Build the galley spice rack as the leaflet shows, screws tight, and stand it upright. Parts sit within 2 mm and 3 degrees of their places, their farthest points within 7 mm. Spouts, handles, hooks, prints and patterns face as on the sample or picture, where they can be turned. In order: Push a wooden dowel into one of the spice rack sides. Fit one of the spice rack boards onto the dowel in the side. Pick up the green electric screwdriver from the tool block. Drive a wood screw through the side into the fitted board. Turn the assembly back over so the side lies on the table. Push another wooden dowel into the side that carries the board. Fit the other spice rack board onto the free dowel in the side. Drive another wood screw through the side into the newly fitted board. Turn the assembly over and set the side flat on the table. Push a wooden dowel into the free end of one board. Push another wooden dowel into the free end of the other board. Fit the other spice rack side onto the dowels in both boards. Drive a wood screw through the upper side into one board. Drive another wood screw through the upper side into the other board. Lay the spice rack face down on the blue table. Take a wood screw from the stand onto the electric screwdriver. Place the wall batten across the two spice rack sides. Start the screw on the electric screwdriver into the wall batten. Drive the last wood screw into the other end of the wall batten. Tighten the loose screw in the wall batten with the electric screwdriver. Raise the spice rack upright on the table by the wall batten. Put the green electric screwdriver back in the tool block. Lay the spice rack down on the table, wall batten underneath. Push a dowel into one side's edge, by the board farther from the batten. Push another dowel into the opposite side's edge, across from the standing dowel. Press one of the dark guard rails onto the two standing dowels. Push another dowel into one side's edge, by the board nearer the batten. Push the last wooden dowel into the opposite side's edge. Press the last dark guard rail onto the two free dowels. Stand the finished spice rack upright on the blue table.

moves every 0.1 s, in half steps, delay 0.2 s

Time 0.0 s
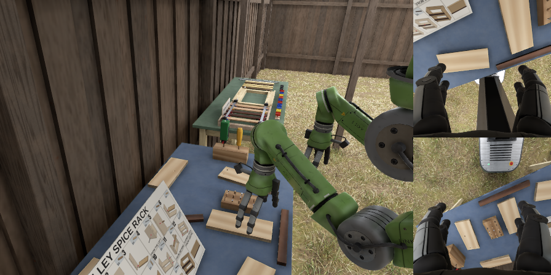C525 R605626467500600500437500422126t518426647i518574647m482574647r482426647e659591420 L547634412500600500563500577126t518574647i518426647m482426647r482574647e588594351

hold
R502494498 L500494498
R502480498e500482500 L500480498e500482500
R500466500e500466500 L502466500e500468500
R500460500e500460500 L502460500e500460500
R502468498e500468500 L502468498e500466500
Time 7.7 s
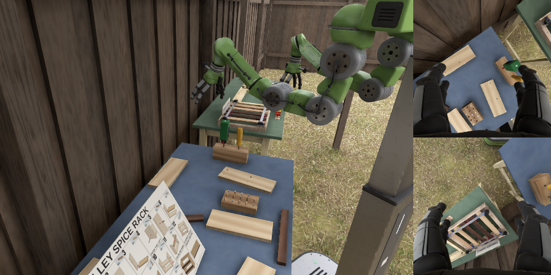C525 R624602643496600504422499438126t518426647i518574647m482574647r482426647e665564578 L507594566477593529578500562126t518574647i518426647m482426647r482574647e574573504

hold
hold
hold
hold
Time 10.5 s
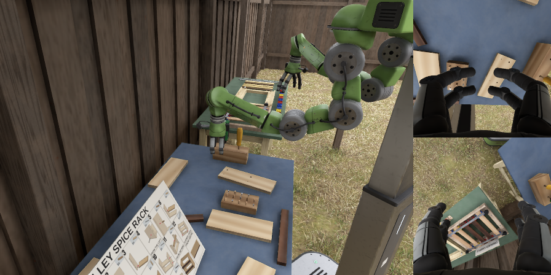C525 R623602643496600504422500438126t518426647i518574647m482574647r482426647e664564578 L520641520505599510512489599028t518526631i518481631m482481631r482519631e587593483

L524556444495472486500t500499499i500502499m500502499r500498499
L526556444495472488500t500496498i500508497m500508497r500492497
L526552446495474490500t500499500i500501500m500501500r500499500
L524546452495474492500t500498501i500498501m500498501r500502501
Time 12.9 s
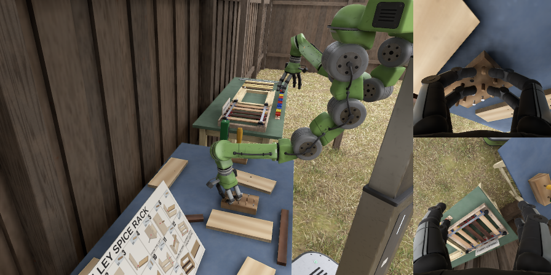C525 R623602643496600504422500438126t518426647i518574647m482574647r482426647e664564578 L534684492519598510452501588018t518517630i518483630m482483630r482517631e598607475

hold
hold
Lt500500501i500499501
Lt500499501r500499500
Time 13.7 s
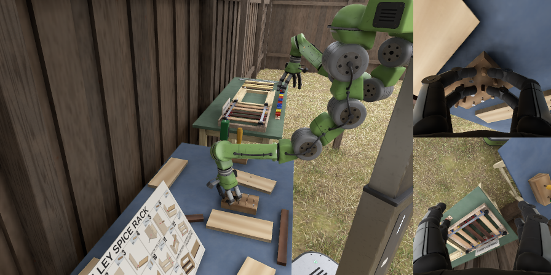C525 R624602643496600504422500438126t518426647i518574647m482574647r482426647e664564578 L534684492518598510452500587016t518515630i518484630m482484631r482516631e598607475

Lt500497500i500505500m500505500r500495500
Lt500497500i500505500m500505500r500495500
Lt500501500i500500499m500505500r500495500
Lt500500499i500502498m500501499r500499499
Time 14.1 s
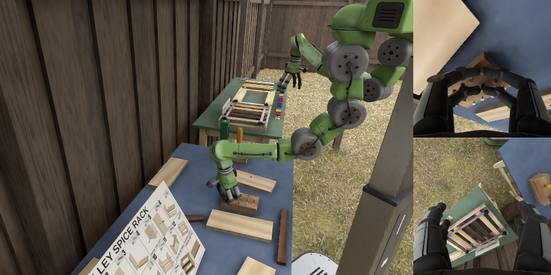C525 R623602643496600504422500438126t518426647i518574647m482574647r482426647e664564578 L534684492518598510452500587005t518510631i518489631m482491631r482509631e597607475

Lt500497497i500506496m500503497r500497497
Lm500504496r500496496
Lt500498499i500503499m500502499r500498499
Lt500497499i500503499r500498499
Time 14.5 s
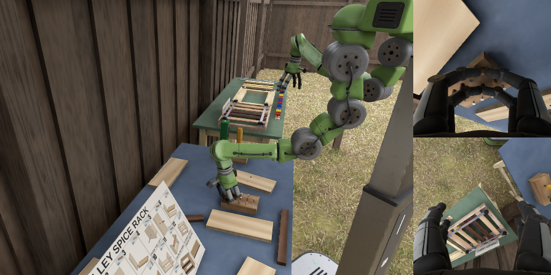C525 R623602643496600504422500438126t518426647i518574647m482574647r482426647e664564578 L534684492518598510452500587004t518511630i518491630m482493630r482507630e597607475

hold
Li500504499m500503499r500497499
L502494500i500504498
L502490500i500505498
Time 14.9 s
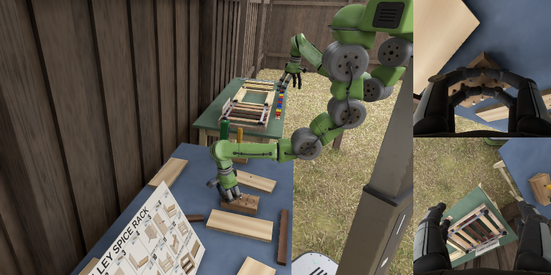C525 R623602643496600504422500438126t518426647i518574647m482574647r482426647e664564578 L534684492518598510452500587004t518510631i518491631m482493630r482506629e597607475

L502488500502500500500
L500486498t500497498m500503498
L500484498r500497498
L502482500
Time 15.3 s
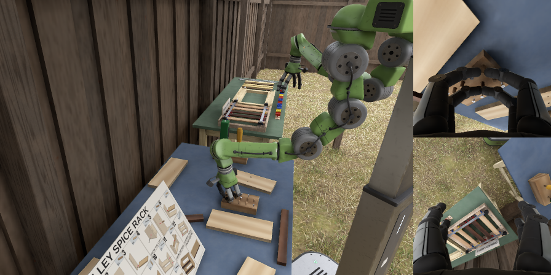C525 R623602643496600504422500438126t518426647i518574647m482574647r482426647e664564578 L534682492518598510452500587003t518510631i518491631m482494630r482506630e598607475

L502482500
L502482498i500505497
L502488498
Lr500496498
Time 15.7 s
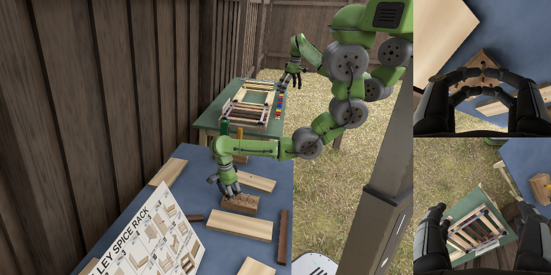C525 R623602643496600504422500438126t518426647i518574647m482574647r482426647e664564578 L534679492518598510451500587003t518510631i518491631m482494630r482506630e598606475

Lt500496498m500504498
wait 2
Li500506497
L502492500
L500476500500504500500
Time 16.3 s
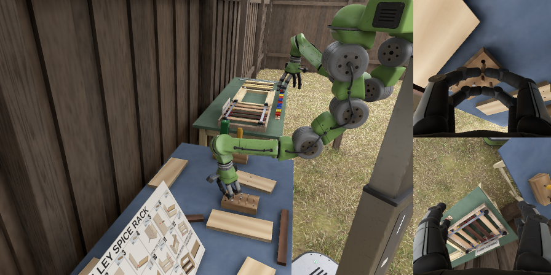C525 R623602643496600504422500438126t518426647i518574647m482574647r482426647e664564578 L534677492518598510452500587003t518510631i518491630m482494629r482506629e598606475

L497462510502512500500
L489460537502528498500
L483468567502542498500
L484482600502552500500
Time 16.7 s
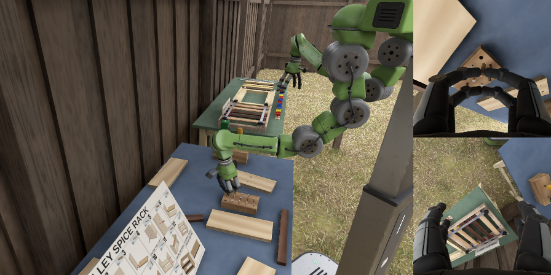C525 R623602643496600504422500438126t518426647i518574647m482574647r482426647e664564578 L533672494519598510457499590003t518510631i518491630m482494629r482506629e598604475

L495494619504556500500
L510504628502558502500
L522510629502560502500
L530512626502560502500
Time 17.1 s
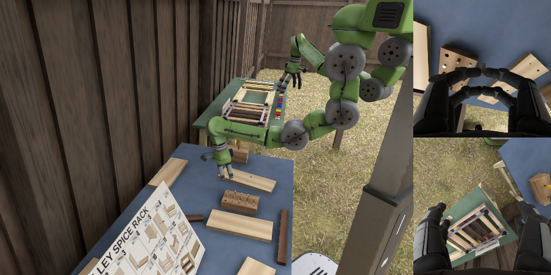C525 R623602643496600504422500438126t518426647i518574647m482574647r482426647e664564578 L531669515523597503494499600003t518510631i518491630m482494629r482506629e589601482

L533512620502560502500i500505498m500503498
L532514608502556504500
L527516588502550504500
L521518563500544502500
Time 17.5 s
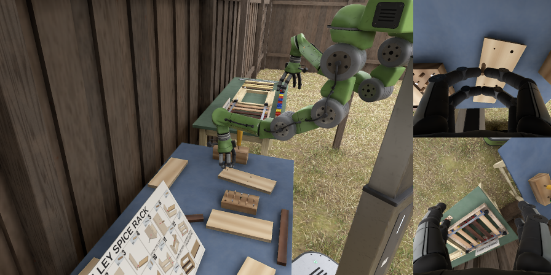C525 R623602643496600504422500438126t518426647i518574647m482574647r482426647e664564578 L537672541521598493537499593003t518510631i518491631m482494629r482506629e584599495

L513520539500534500500
L507522517502518500500
L502520504502508500500
L502512496
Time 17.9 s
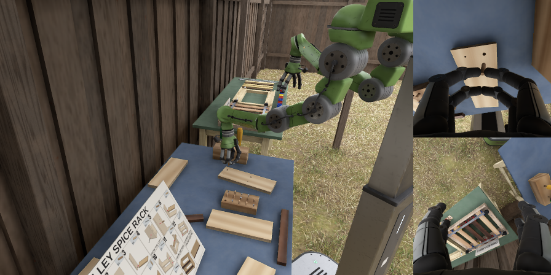C525 R623602643496600504422500438126t518426647i518574647m482574647r482426647e664564578 L540676553517598487562500578003t518510631i518491631m482494629r482506629e581596506

hold
hold
hold
hold
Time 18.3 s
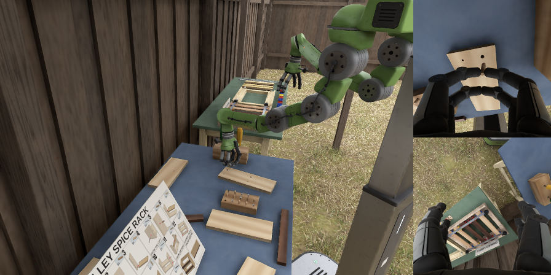C525 R624602643496600504422500438126t518426647i518574647m482574647r482426647e664564578 L540679553516598487564500577003t518510631i518491631m482494629r482506629e581596507

hold
L500498498
L498498498
hold
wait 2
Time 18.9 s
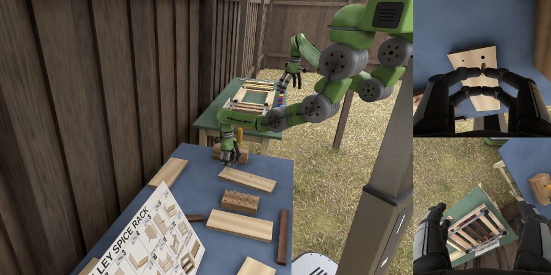C525 R623602643496600504422500438126t518426647i518574647m482574647r482426647e664564578 L540679553516598487564500577003t518510631i518491631m482494629r482506629e581596507

L500504498
L498510500
L498512500
L498512500
L498510498
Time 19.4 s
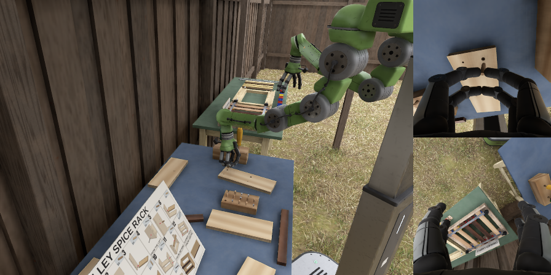C525 R624602643496600504422500438126t518426647i518574647m482574647r482426647e664564578 L539680554517598487564500577003t518510631i518491631m482494629r482506629e580596508

L498508498
hold
hold
hold
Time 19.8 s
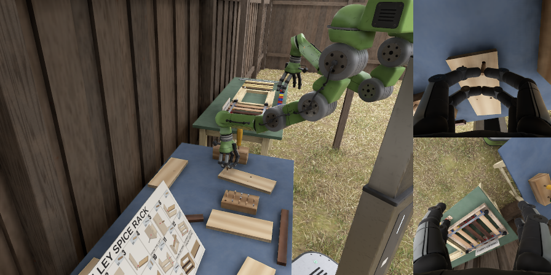C525 R623602643496600504422500438126t518426647i518574647m482574647r482426647e664564578 L539683554517598487564500577003t518510631i518491631m482494629r482506629e579596509

L502500498
L502502500
L502504500
L502506498
L502506498
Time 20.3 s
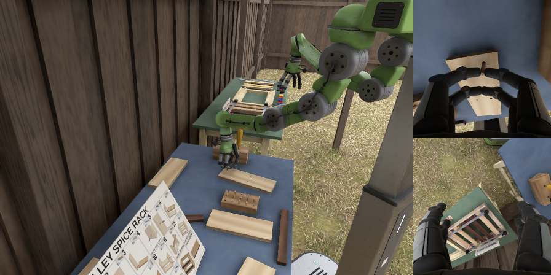C525 R624602643496600504422500438126t518426647i518574647m482574647r482426647e664564578 L539683554516598487564500577003t518510631i518491631m482494629r482506629e579596509

L502506498
hold
hold
hold
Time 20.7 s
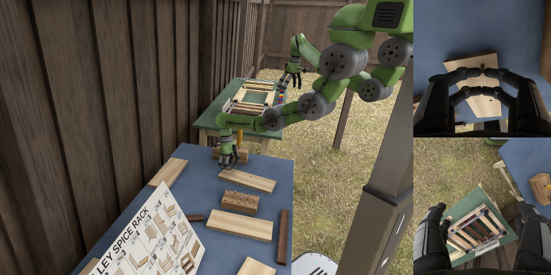C525 R623602643496600504422500438126t518426647i518574647m482574647r482426647e664564578 L539684554516598487564500577003t518510631i518491631m482494629r482506629e578596509

Lt500498499i500503499m500502499r500498499
Lt500500501i500501500m500501500r500499500
Lt500501500i500499500m500499500r500501500
Lt500502500i500498500m500498500r500502500
Lt500502500i500497500m500497500r500503500
Lt500503500i500497500m500497500r500503500
Lt500505499i500495500m500494500r500507500
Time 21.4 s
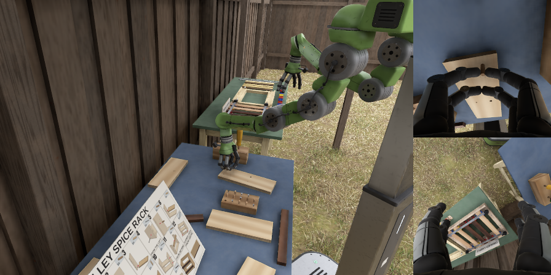C525 R623602643496600504422500438126t518426647i518574647m482574647r482426647e664564578 L539685554516598487564500577006t518512631i518490631m482492630r482507630e579596509

Lt500503500
Lt500501500m500495501r500505501
Li500499500
hold
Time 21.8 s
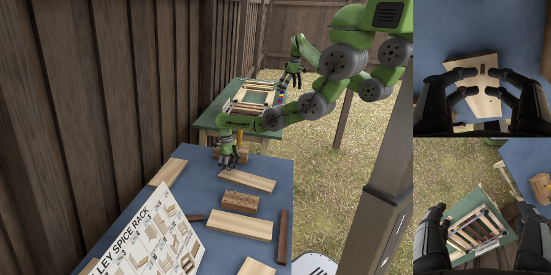C525 R623602643496600504422500438126t518426647i518574647m482574647r482426647e664564578 L539685554516598487564500577015t518516631i518485631m482487630r482514630e578596509

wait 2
L502496498
L502492498
L502484500
L504478500
L504474502
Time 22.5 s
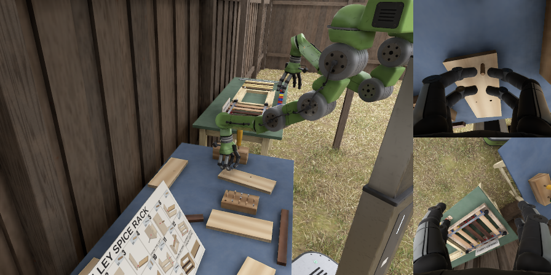C525 R623602643496600504422500438126t518426647i518574647m482574647r482426647e664564578 L539684554516598487564500577015t518515631i518484631m482485631r482515631e579596509

L504480500
L500488500500500502500
hold
hold
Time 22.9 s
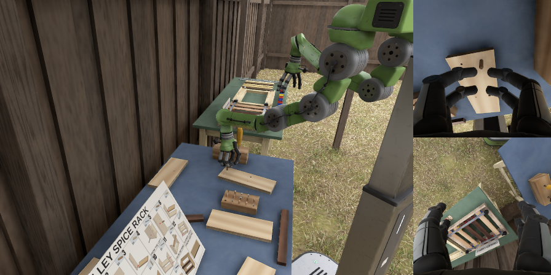C525 R624602643496600504422500438126t518426647i518574647m482574647r482426647e664564578 L539680554516598487564500577015t518515631i518484631m482485631r482515631e580596508

hold
Lt500494500i500505500m500505500r500495500
L502500498
Li500505500m500505500r500495500
L502502498t500496500i500505500m500505500r500495500
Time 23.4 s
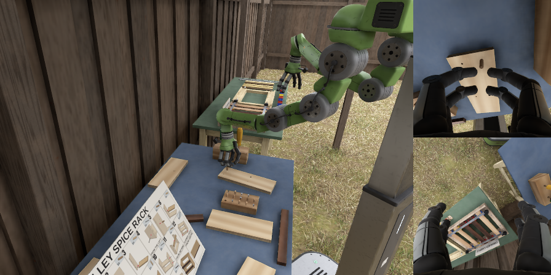C525 R623602643496600504422500438126t518426647i518574647m482574647r482426647e664564578 L539680554516598487564500577014t518514631i518485631m482485631r482514631e580596508

L502504498t500497500i500505500m500505500r500495500
L502508498t500496500i500505500m500505500r500495500
L502510498t500496500i500505500m500504500r500496500
L502512498t500494496i500509494m500509494r500490494
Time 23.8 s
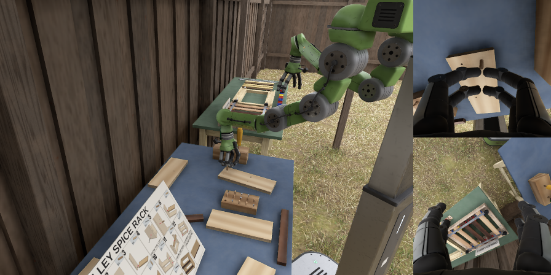C525 R624602643496600504422500438126t518426647i518574647m482574647r482426647e664564578 L539681554516598487564500577001t518508631i518491631m482492631r482508631e580596508

L502512498t500491493i500514490m500515490r500485490
L502514498t500484487i500524481m500524480r500476480
L502512496t500478480i500531470m500532468r500468468
Li500531471
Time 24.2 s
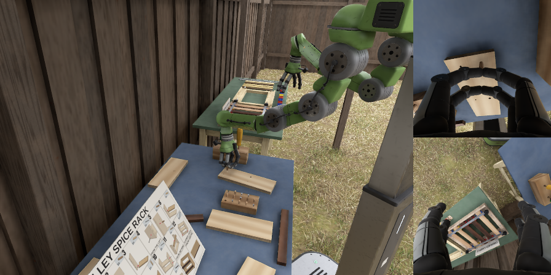C525 R624602643496600504422500438126t518426647i518574647m482574647r482426647e664564578 L539683554515598487564500577000t518506630i518494629m482494630r482505630e579596509

Lt500479482m500531470r500469469
hold
hold
L502510496498502496500
L502516496
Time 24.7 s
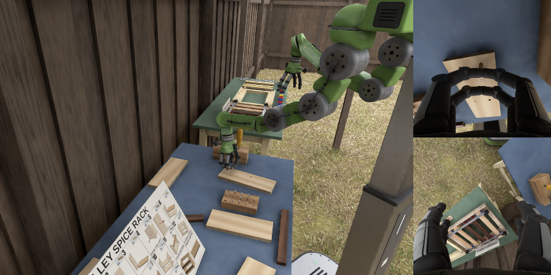C525 R624602643496600504422500438126t518426647i518574647m482574647r482426647e664564578 L539683555515598487564500577000t518504628i518495629m482495630r482505630e579596509

hold
L502512494t500481484i500529474m500529472r500471472
Lt500485488i500525480m500525478r500475478
Lt500484487i500526478m500527476r500473476
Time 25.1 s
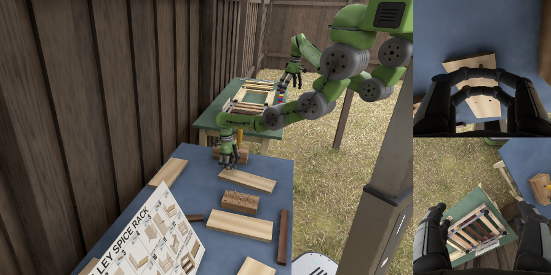C525 R624602643496600504422500438126t518426647i518574647m482574647r482426647e664564578 L539684555516598487564500577000t518504628i518495628m482495630r482505630e578595510

L506506494t500481484i500530473m500530471r500470470
L504488496t500493500i500518494m500519492r500481492
L502468496500500498500t500525517i500478518m500479517r500522517
L494452494502498502500t500556519i500446519m500448518r500552518
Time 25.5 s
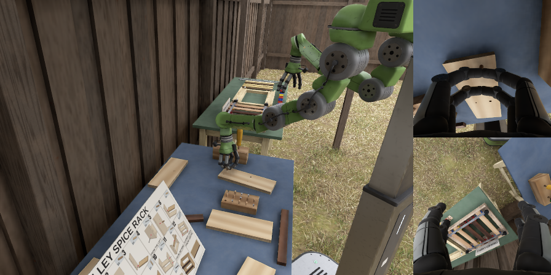C525 R624602643496600504422500438126t518426647i518574647m482574647r482426647e664564578 L538684555516598487564500577000t518504628i518495628m482495630r482505630e578595510

L493448487504496506500t500557512i500443513m500440512r500560512
L493450483507496508500t500540502i500454502m500454502r500546502
L493454483506496506500
L491462485504496504500
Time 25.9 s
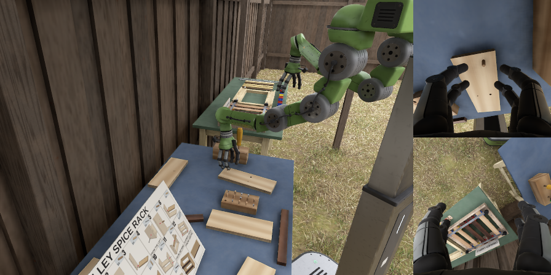C525 R623602643496600504422500438126t518426647i518574647m482574647r482426647e664564578 L537676554514598489563500578080t518551649i518455649m482456649r482544649e581596506

L491472489504496504500
L495486492
hold
hold
